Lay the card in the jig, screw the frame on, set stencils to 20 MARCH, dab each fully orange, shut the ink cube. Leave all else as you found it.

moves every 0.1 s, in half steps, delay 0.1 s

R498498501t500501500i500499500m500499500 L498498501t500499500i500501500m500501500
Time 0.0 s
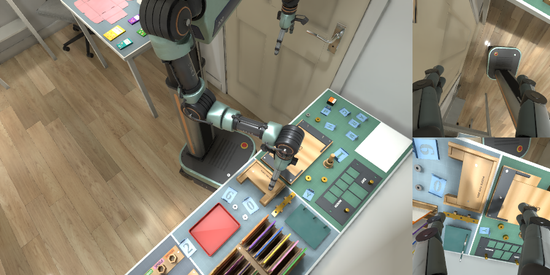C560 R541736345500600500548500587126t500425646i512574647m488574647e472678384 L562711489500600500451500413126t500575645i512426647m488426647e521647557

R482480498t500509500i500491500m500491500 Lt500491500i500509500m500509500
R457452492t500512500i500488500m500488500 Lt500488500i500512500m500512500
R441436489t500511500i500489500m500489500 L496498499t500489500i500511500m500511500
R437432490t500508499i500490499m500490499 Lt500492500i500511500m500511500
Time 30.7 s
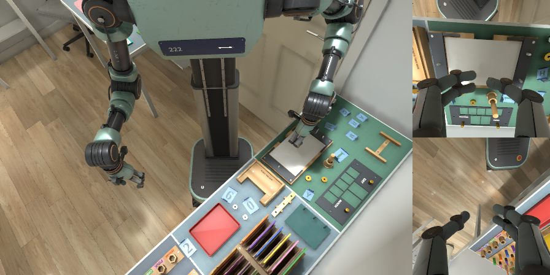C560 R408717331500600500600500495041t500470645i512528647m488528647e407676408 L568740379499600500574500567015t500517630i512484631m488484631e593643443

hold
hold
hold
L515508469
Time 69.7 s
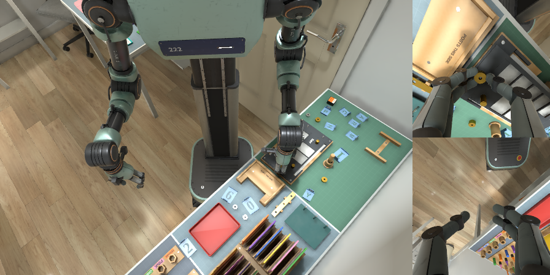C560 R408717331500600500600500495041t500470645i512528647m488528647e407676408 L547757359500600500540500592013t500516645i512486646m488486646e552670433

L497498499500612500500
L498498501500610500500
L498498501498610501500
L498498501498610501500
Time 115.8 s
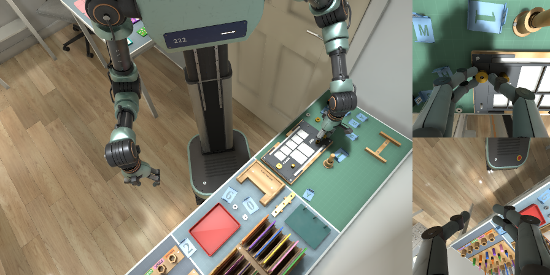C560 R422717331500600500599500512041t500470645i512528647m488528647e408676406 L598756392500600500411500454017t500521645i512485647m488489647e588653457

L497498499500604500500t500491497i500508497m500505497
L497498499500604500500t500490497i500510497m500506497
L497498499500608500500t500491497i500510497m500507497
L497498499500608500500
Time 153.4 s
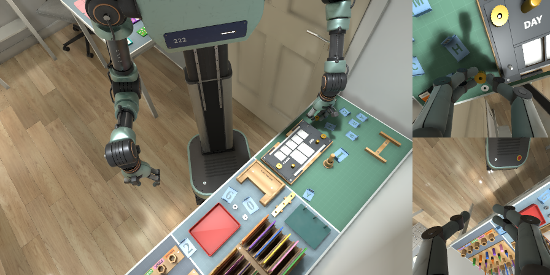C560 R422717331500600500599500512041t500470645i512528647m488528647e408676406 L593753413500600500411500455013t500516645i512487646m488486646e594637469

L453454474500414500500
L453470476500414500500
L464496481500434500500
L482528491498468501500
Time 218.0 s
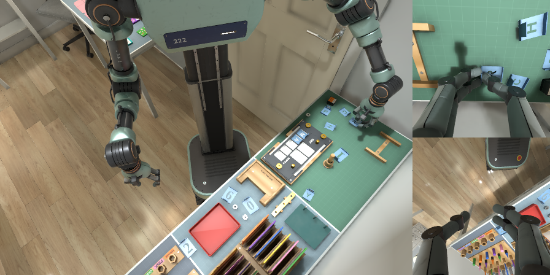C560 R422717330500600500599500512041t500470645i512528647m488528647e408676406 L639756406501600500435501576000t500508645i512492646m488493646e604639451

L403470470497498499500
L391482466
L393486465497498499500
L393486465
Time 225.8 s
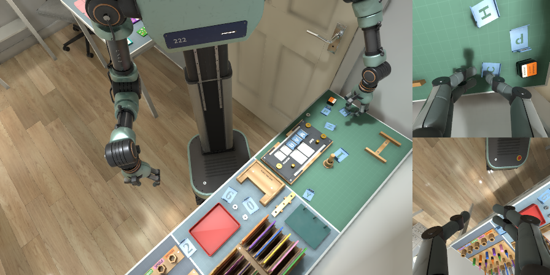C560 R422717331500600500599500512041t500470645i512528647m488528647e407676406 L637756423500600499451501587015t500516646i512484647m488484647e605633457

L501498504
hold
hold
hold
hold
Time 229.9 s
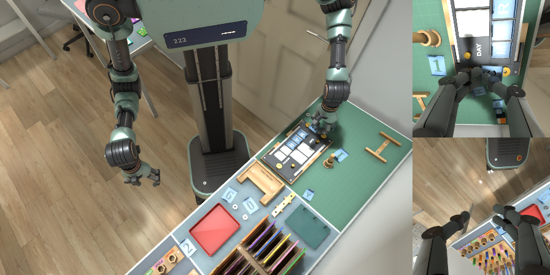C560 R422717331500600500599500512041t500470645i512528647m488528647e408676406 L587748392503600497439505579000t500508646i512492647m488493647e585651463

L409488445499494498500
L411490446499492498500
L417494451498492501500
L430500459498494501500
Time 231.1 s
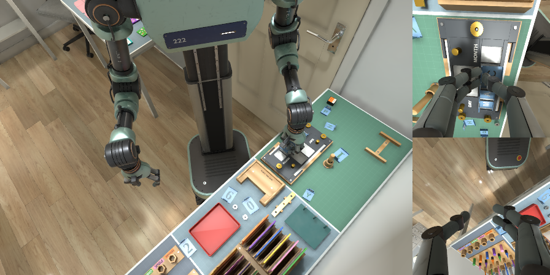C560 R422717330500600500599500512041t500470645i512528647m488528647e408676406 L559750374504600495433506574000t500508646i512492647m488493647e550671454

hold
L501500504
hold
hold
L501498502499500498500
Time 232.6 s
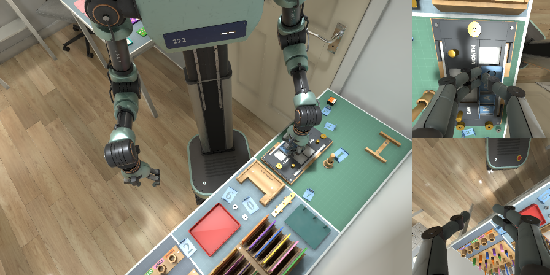C560 R422717330500600500599500512041t500470645i512528647m488528647e408676406 L560752374489599498436495576000t500508646i512492647m488493647e560670451

L501512502
L497510503
L499506503
L504502501
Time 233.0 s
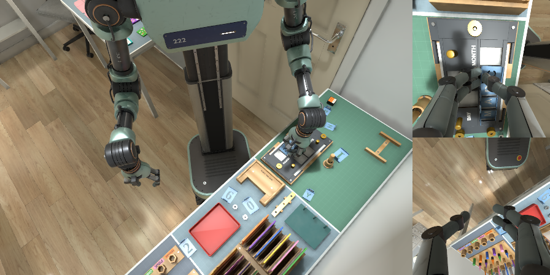C560 R421717330500600500599500512041t500470645i512528647m488528647e408676406 L560755374487599498436493577000t500508646i512492647m488493647e561671450

L508500499
L506500500499500496500
L501500502499500492500
L495502504497500484500
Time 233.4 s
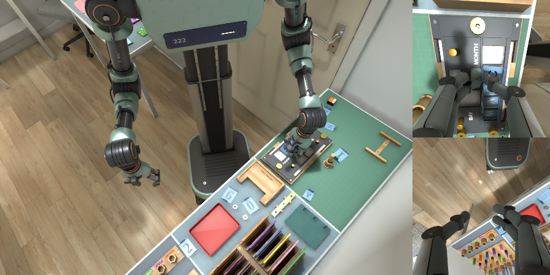C560 R422717330500600500599500512041t500470645i512528647m488528647e408676406 L562755374490599498436495577000t500508646i512492647m488493647e560671450

L493502505495500480500
L493502505495500479500
L492504503493498481500
L495504504494498487500
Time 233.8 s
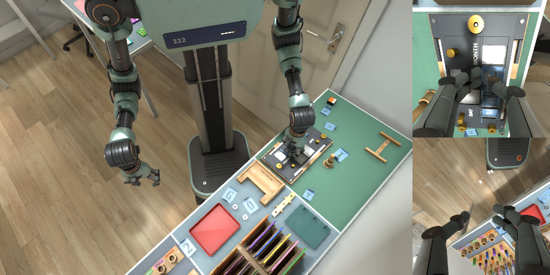C560 R421717330500600500599500512041t500470645i512528647m488528647e408676406 L560756374504600494436508576000t500508646i512492647m488493647e550672453

L497502503495500493500
hold
L499500503
hold
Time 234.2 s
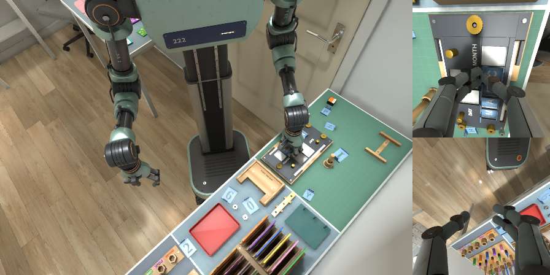C560 R422717331500600500599500512041t500470645i512528647m488528647e408676406 L560756374507599492436511576000t500508645i512492647m488493647e548671454

hold
Lt500498499i500502499m500502499
Lt500501500i500501500m500501500
Lt500502500i500498500m500498500
Lt500503500i500497500m500497500
Lt500504500i500496500m500496500
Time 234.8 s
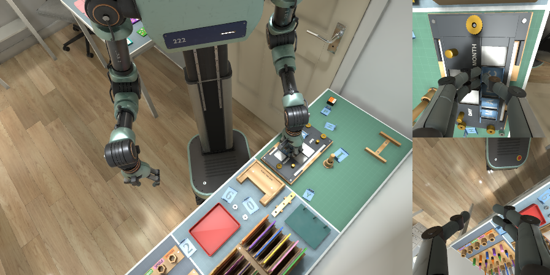C560 R422717330500600500599500512041t500470645i512528647m488528647e408676406 L560757374507599492436511576001t500510646i512491647m488491647e548671454

Lt500507500i500493500m500492500
Lm500494500
hold
Lt500501500
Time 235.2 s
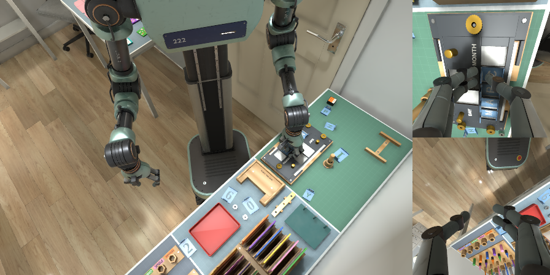C560 R422717330500600500599500512041t500470645i512528647m488528647e408676406 L560757374507599492436511576015t500517646i512484647m488485647e548671454

hold
L501490502
L501476502
L514464510500498500500
L540458524501494502500
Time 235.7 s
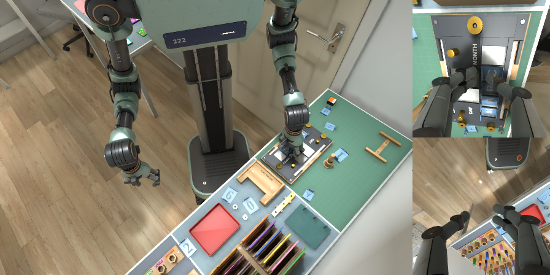C560 R422717330500600500599500512041t500470645i512528647m488528647e408676406 L560753375507599492436511576015t500517646i512484647m488484647e550670455

L565468541501490504500
L584488551501488504500
L591500555504488505500
L596504558504486505500
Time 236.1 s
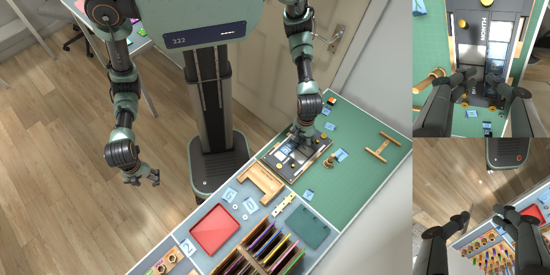C560 R422717331500600500599500512041t500470645i512528647m488528647e407676406 L575748383506600493430509571015t500517646i512484647m488484647e574660462

L594504556503486503500
L591504555503486503500
L591504555503486503500
L594504556503486503500
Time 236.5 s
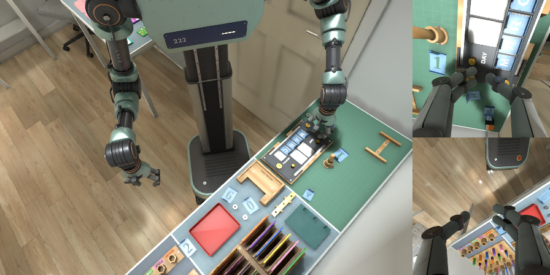C560 R422717331500600500599500512041t500470645i512528647m488528647e407676406 L595750395503600497423504564015t500517646i512484647m488484647e595643461

L589504554503488503500
L581506550503488503500
L564514539503490501500
L540528524501494502500
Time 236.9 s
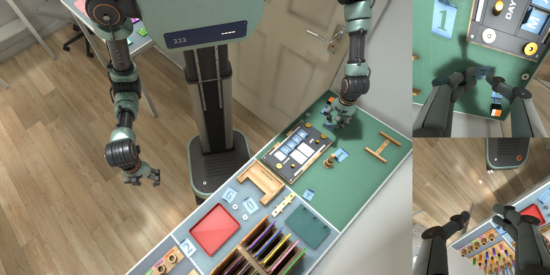C560 R422717331500600500599500512041t500470645i512528647m488528647e407676406 L614751407501600499417501556015t500517646i512484647m488484647e604633458

L515528514
L502512506
hold
hold
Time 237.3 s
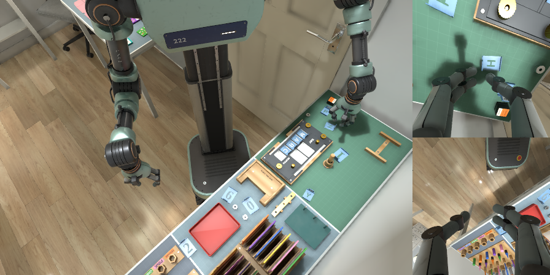C560 R422717331500600500599500512041t500470645i512528647m488528647e408676406 L618756409500600499416500555015t500517646i512484647m488484647e601638459

hold
hold
hold
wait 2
L490506491502498499500
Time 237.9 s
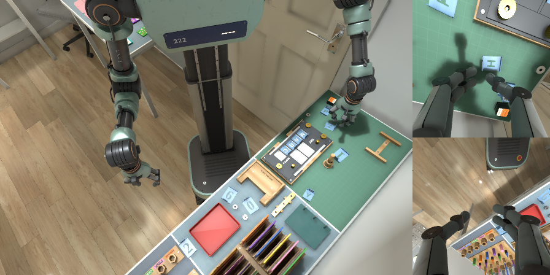C560 R422717331500600500599500512041t500470645i512528647m488528647e408676406 L618756409500600499416500555015t500517646i512484647m488484647e601638459

L483516481
L485522486
L492520496
L498514501
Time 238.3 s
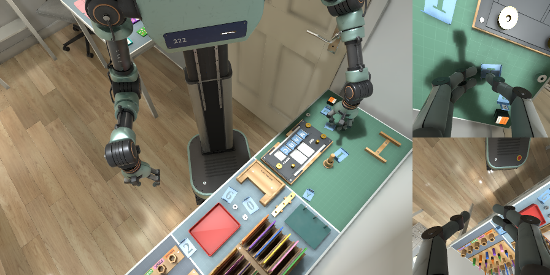C560 R422717330500600500599500512041t500470645i512528647m488528647e408676406 L615760406500600500416500554015t500517646i512484647m488484647e596645458

hold
L499498503
hold
Lt500495500i500505500m500505500
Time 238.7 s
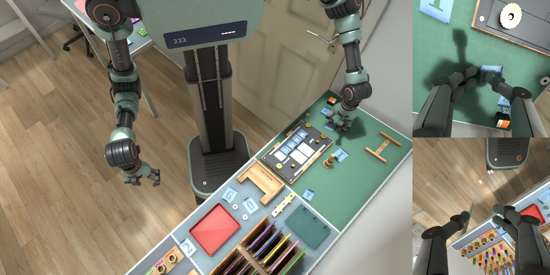C560 R422717331500600500599500512041t500470645i512528647m488528647e408676406 L616761406500600500416500554015t500517646i512484647m488484647e596645457

Li500506500m500506500
Lt500495500i500506500m500506500
Lt500495500i500506500m500507500
Lt500495500i500506500m500506500
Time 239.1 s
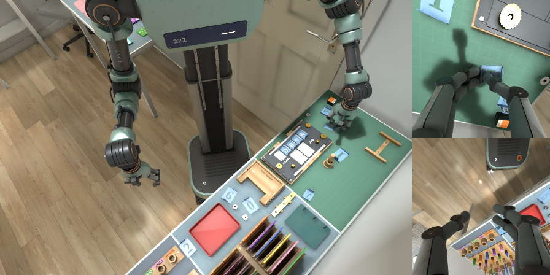C560 R422717331500600500599500512041t500470645i512528647m488528647e408676406 L616761406500600500416500554003t500511646i512490647m488491647e596645457

Lt500495500i500506500m500505500
L498496501t500498499i500502499m500503499
L498488501t500496497i500503497m500504497
L496472501
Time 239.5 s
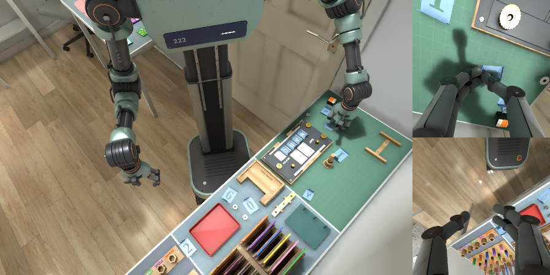C560 R422717331500600500599500512041t500470645i512528647m488528647e408676406 L615760406500600500416500554000t500509646i512493647m488494647e596644458

L487446494499502498500t500493498i500505498m500505498
L471430485i500505499
L442446467497506499500
L416472453497510499500
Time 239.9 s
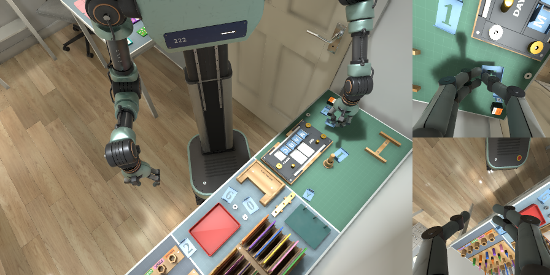C560 R422717331500600500599500512041t500470645i512528647m488528647e408676406 L609749402501600499417501556000t500508646i512493647m488493647e604634458

L405486446497512499500
L402492443497512499500
L402494445497512499500
L405494446499512498500
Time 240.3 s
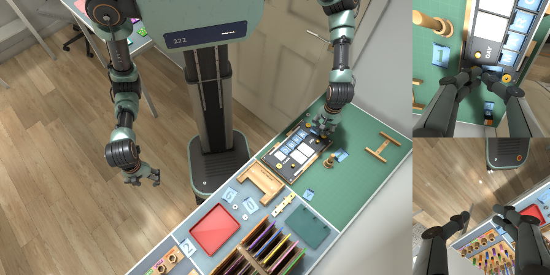C560 R422717331500600500599500512041t500470645i512528647m488528647e408676406 L589747390502600498422503563000t500508646i512493647m488493647e589649461

L405494446499512498500
L404494444497512497500
L404494444497512497500
L405494446499510498500
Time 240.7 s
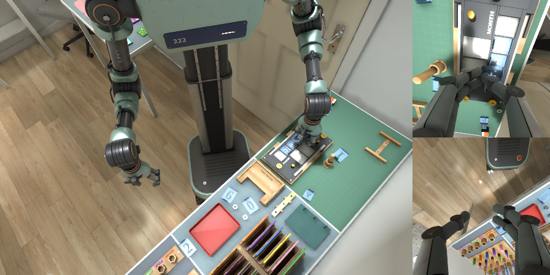C560 R422717330500600500599500512041t500470645i512528647m488528647e408676406 L569746378504600496428506570000t500508646i512493647m488493647e564667457

L413496452499510498500
L427504460497508499500
L453518474497506499500
L477528489
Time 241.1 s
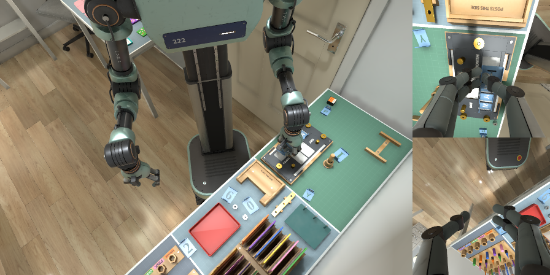C560 R421717330500600500599500512041t500470645i512528647m488528647e408676406 L553747369505600495433507574000t500508646i512493647m488493647e542673449

L493520498
L498506501500500500500
hold
hold
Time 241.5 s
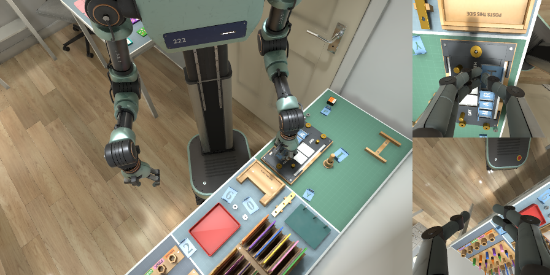C560 R422717330500600500599500512041t500470645i512528647m488528647e408676406 L552750368505600495433507574000t500508646i512493647m488493647e540674448

hold
hold
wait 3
L503500501
hold
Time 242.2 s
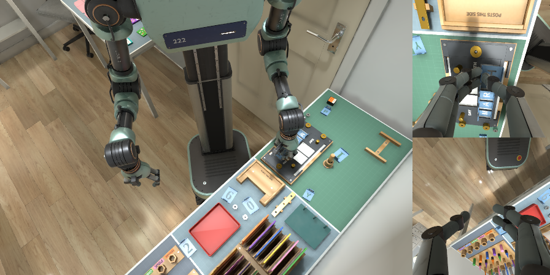C560 R422717330500600500599500512041t500470645i512528647m488528647e408676406 L552750368505600495433507574000t500508646i512493647m488493647e540674448

hold
hold
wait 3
L503504503501500510500
L508510504503500522500
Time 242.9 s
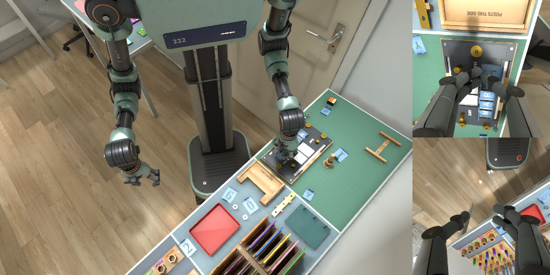C560 R421717330500600500599500512041t500470645i512528647m488528647e408676406 L552750368502600495433505574000t500508646i512493647m488493647e543674448

L511510502504500524500
L511510500505500521500
L506510500
L501512502501500504500
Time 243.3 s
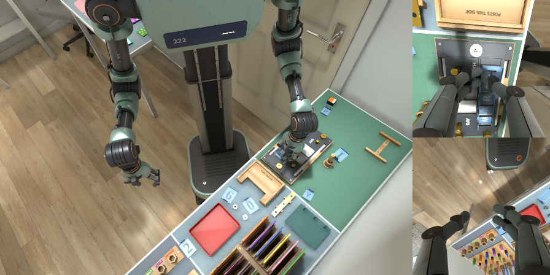C560 R422717330500600500599500512041t500470645i512528647m488528647e408676406 L554753368488599499433493574000t500508646i512493647m488493647e553674445

L497508503
L499506503
L504502501
L508500499
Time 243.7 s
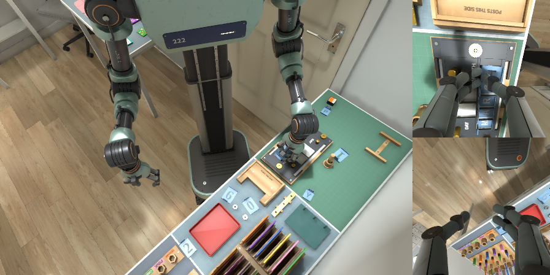C560 R421717331500600500599500512041t500470645i512528647m488528647e408676406 L554755368488599499433493574000t500508646i512493647m488493647e553674445

L506500500499498498500
L503500501497498492500
L497502503497500484500
L493504505495500480500
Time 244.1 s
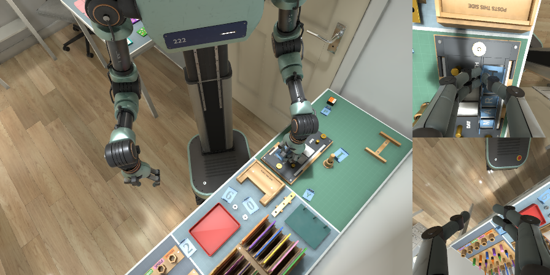C560 R422717330500600500599500512041t500470645i512528647m488528647e408676406 L555755368493600497432498574000t500508646i512493647m488493647e550674445

L491504505495500479500
L493504505493500481500
L495504504494500487500
L497502503495500493500
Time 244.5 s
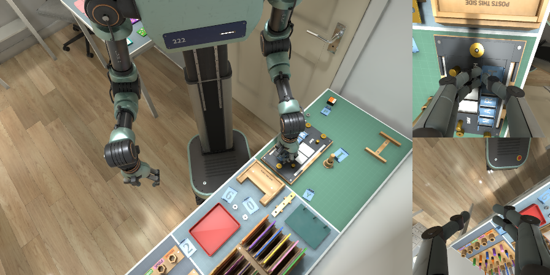C560 R421717330500600500599500512041t500470645i512528647m488528647e408676406 L554756368506600493433509573000t500508646i512493647m488493647e541674448

hold
hold
hold
Lt500497499i500502500m500503499
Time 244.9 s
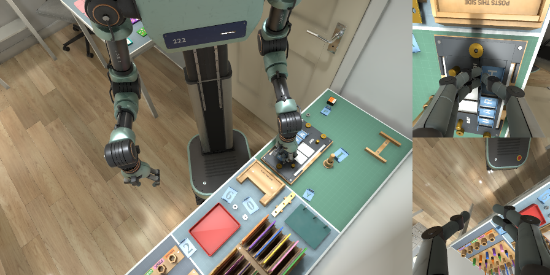C560 R422717330500600500599500512041t500470645i512528647m488528647e408676406 L554756368508599492433511573000t500508646i512493647m488493647e540674448

Lt500499500i500501500m500501500
Lt500502500i500499500m500498500
Lt500503500i500497500m500497500
Lt500504499i500496499m500496499
Lt500507499i500492499m500492499
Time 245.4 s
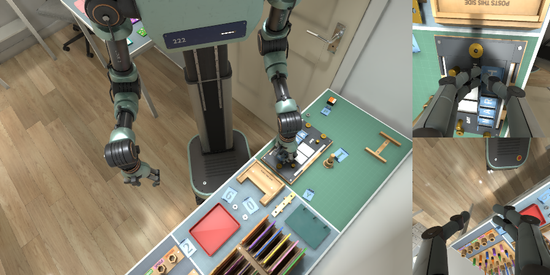C560 R422717330500600500599500512041t500470645i512528647m488528647e408676406 L554756369508599492433511573002t500510646i512491648m488491648e540674448

Li500494499
Lm500495500
Lm500498500
hold
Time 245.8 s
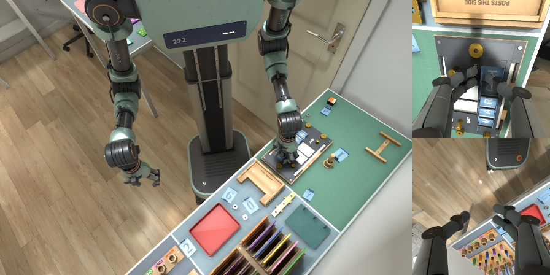C560 R422717330500600500599500512041t500470645i512528647m488528647e408676406 L554756369508599492433511573015t500516645i512485646m488484647e540674448

L501490502
L499476503
L499470490500518500500
L498474465504552499500
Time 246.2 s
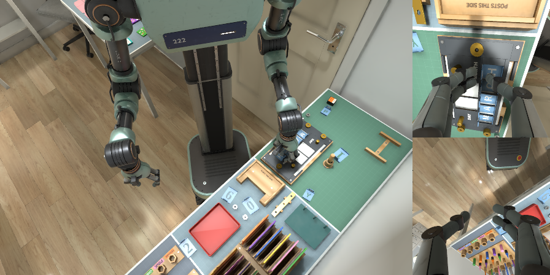C560 R422717330500600500599500512041t500470645i512528647m488528647e408676406 L553753368507599492437511577015t500517645i512484646m488484647e540674449

L500480445507578495500
L497482437509588495500
L497480436509590497500
L497480437508592497500
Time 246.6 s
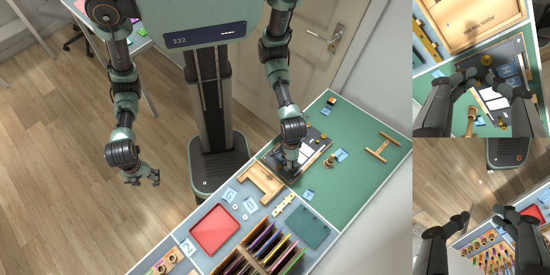C560 R422717330500600500599500512041t500470645i512528647m488528647e408676406 L553749355506600494493506600015t500517645i512484646m488484647e540677436

L499480443506586498500
L497482450506576498500
L498486456504566499500
L499490466504552499500
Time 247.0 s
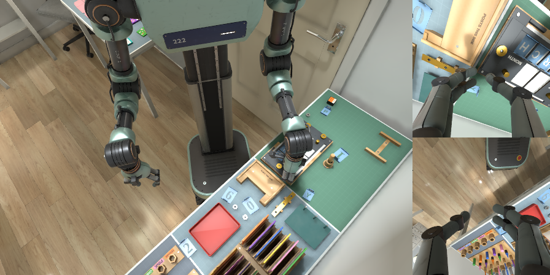C560 R422717330500600500599500512041t500470645i512528647m488528647e407676407 L552745343504600495548502588015t500517645i512484646m488484647e541678424

L499492479502534499500
L499494492500514500500
hold
hold
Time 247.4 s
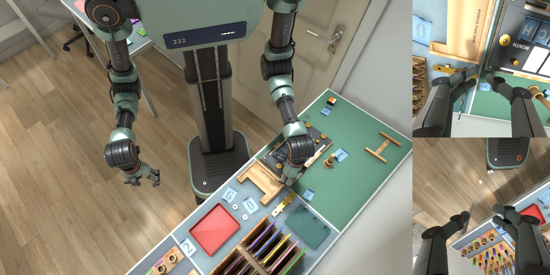C560 R422717330500600500599500512041t500470645i512528647m488528647e407676407 L552744340504600496561501579015t500517645i512484646m488484647e541678421

hold
B501497497
B502488489
B504474478
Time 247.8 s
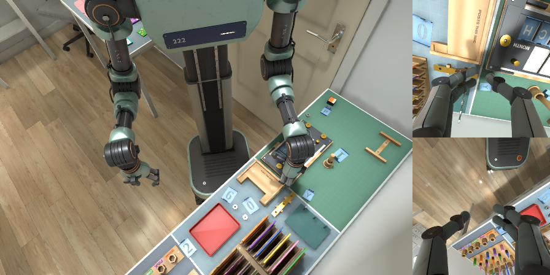C560 R419716331499600500599501511041t500470645i512528647m488528647e405676407 L550744339503600496562502578015t500517645i512484646m488484647e539678420

B505461467
B506451459
B507442451
B508438448
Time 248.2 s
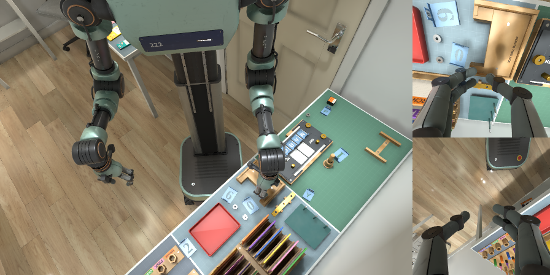C560 R387717334500600500600500499041t500470645i512528647m488528647e382676411 L518744326503600495571501571015t500517645i512484646m488484647e517678409

B507437447
B506440448
B506446453
B506453459
